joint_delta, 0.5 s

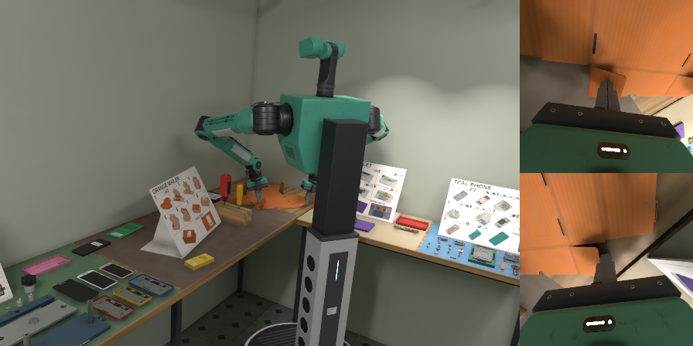R joints 73 47 -120 102 62 -40 76, 496 -232 22, 11 18 -98, -10 -98 -19, 0. L joints 76 21 -119 89 82 -44 63, 532 41 38, -3 -23 -97, -12 -96 23, 0. Torso joints 842. Base. Camera -1492 966 801, 88 -40 -26, -39 -92 7

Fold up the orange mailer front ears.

R492531525521527594454500 L472466499457486502507505 B500500500
